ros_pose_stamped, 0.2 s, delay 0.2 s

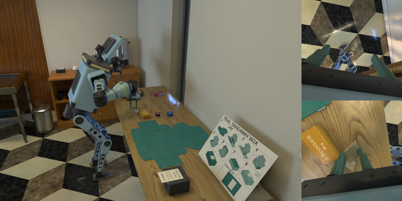R 276 -467 74, 0 -1 -100, -96 28 0, 35. L 342 362 86, 0 0 -100, 74 -67 0, 110. Base. Camera -245 -2091 880, 35 85 -40, 92 -38 0
right_pose: {position: {x: 0.2756, y: -0.4675, z: 0.0740}, orientation: {x: 0.599, y: -0.801, z: 0.002, w: 0.004}}
right_gripper: {position: 0.0346}
left_pose: {position: {x: 0.3417, y: 0.3615, z: 0.0863}, orientation: {x: -0.915, y: -0.403, z: 0.002, w: 0.002}}
left_gripper: {position: 0.1099}
base: {forward: 0.0000, left: 0.0000, turn_left: 0.000}

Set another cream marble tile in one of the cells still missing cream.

right_pose: {position: {x: 0.3145, y: -0.3720, z: 0.0743}, orientation: {x: 0.659, y: -0.752, z: -0.002, w: -0.001}}
right_gripper: {position: 0.0251}
left_pose: {position: {x: 0.3417, y: 0.3616, z: 0.0865}, orientation: {x: -0.915, y: -0.404, z: 0.002, w: 0.001}}
